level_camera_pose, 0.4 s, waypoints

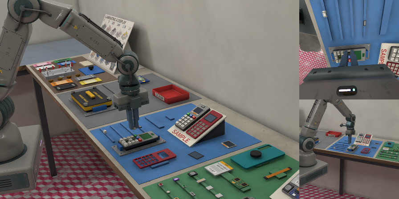R -95 565 1223, 0 100 0, 89 0 46, 8. Base. Camera 631, -3 36 93, 100 7 0
R476641556500600500589500546008 B500500500

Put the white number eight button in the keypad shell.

R471645545500600500589500546008
